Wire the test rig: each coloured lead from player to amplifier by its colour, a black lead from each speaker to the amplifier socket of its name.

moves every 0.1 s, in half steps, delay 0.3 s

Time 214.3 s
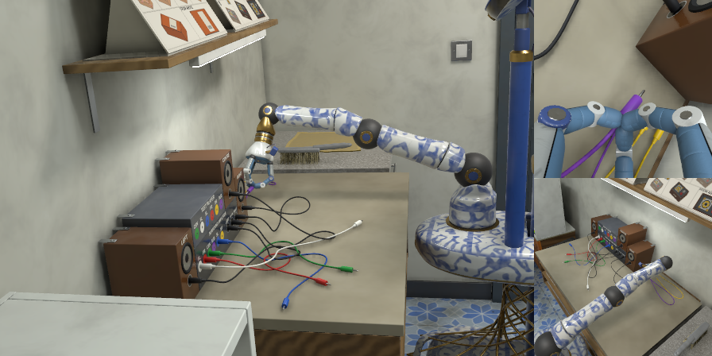C518 R478660716471584454404473510001t500491632i505503629m492506632e572627724

R543448491t500507495i494497496m509493493
R557432487t500508494i493496495m510492491
R568418485t500507495i494497496m509493493
R570418485t500508494i493496495m511492491
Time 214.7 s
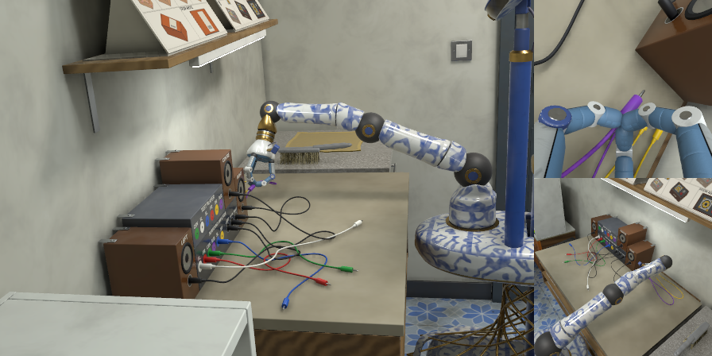C518 R480658716471584454404473510001t500491633i505503630m492506632e575619723

R561428489t500509493i492495494m512492490
R550442489i491495494m512491490
R534460492
R521474494t500508494i493496495m511492491
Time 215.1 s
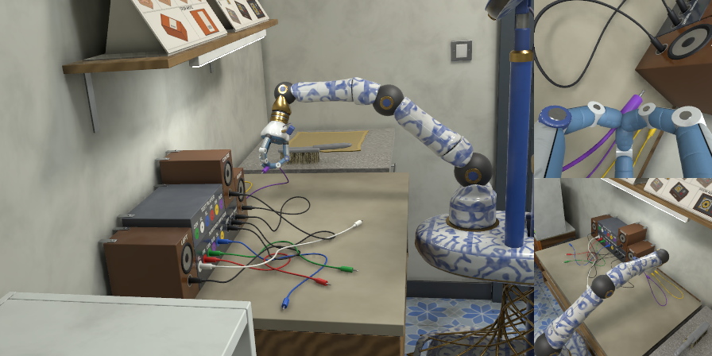C518 R493642713471584454405472510001t500491633i505503630m492506633e589598720

R509488499t500507496i495497497m509493493
hold
Rt500507495
Rt500508495i494497496
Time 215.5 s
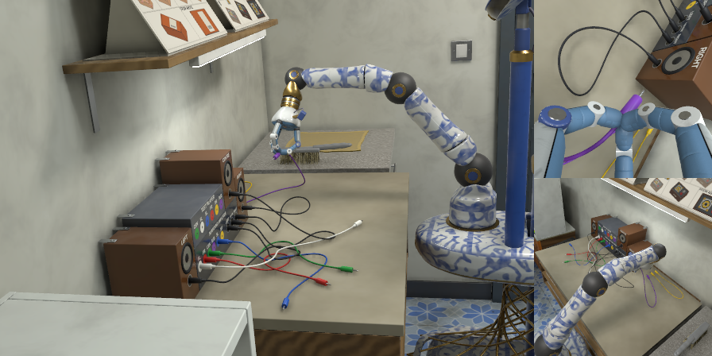C518 R501632711471584454404472510001t500490633i505503630m492506633e597591718

hold
B499504500
B499511500
B498520500
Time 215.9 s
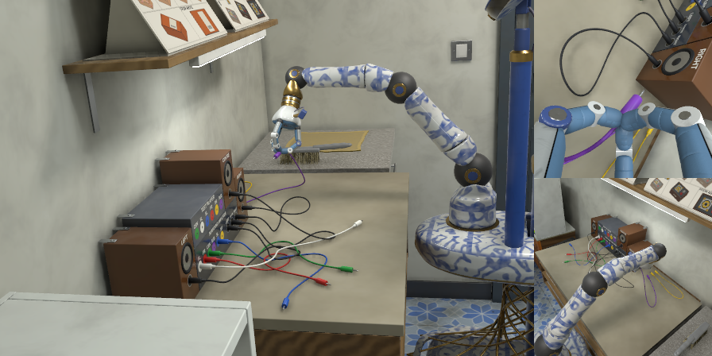C518 R502632711471584454404473510001t500491633i505503630m492506633e597591718

B497527500
B495534500
B495539500
B494545500
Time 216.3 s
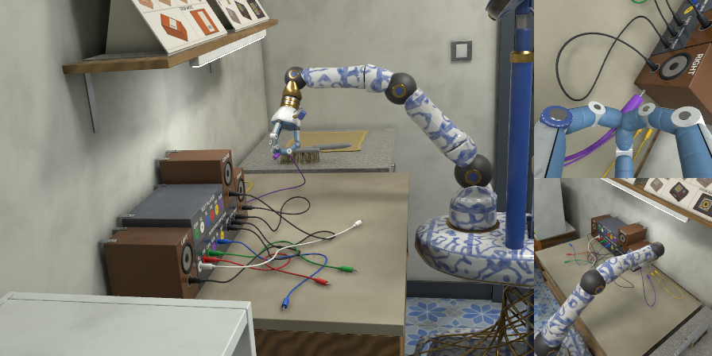C518 R501632707471584454404473510001t500491633i505503630m492506633e596591714

B494547500
B493549500
B494550500
B494549500
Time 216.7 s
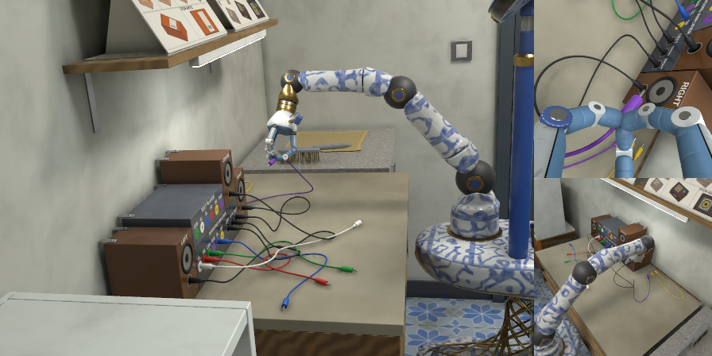C518 R497632691471584454404473510001t500491633i505503630m492506633e592591697

B494547500
B494542500
R501498503 B495538500
B496532500
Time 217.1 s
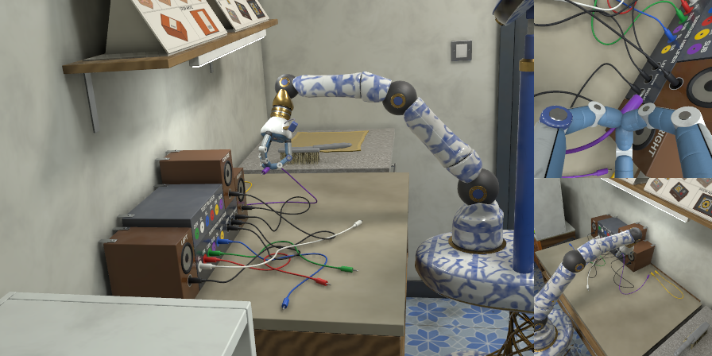C518 R492632670471584454404473510001t500491633i505503630m492506633e588591676

B497525500
B498517499
B499509500
hold
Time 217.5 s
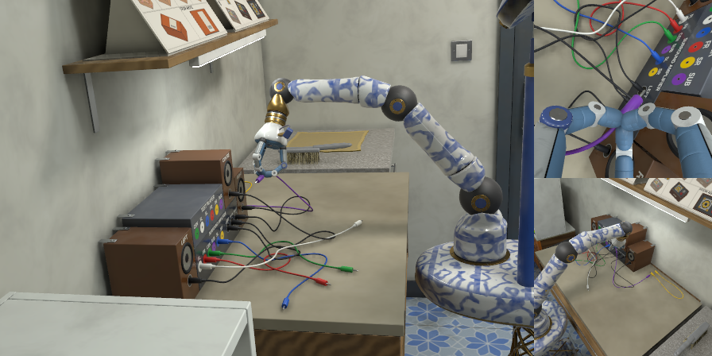C518 R489632653471584454404473510001t500491633i505503630m492506633e584591660

hold
hold
hold
R499506483500502500500
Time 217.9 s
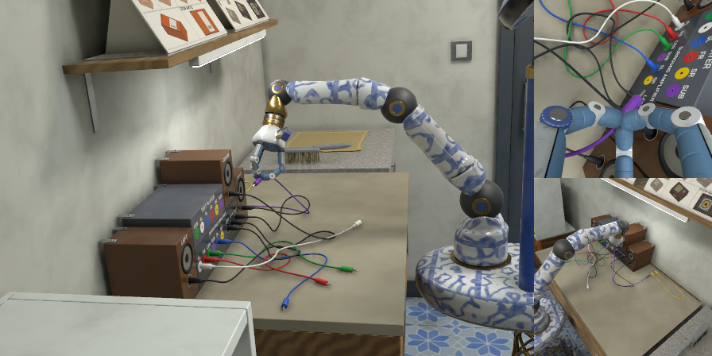C518 R488632648471584454404473510001t500491633i505503630m492506633e583591655

R499514464498508499500
R497526438496528499500
R499534420496550501500
R501536414494562500500t500509494i493496495m511492491
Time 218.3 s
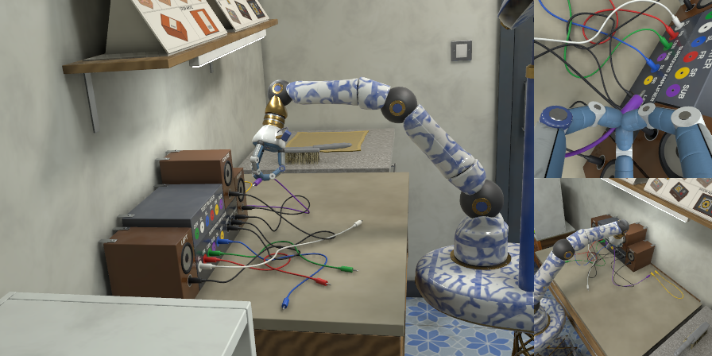C518 R488633647471584454404473510001t500491633i505503630m492506633e583591655

R502532418493566502500t500510493i492495494m512491490
R499532422493566502500i490494493m513491489
R496530423492566504500t500511492
R489532425492566504500
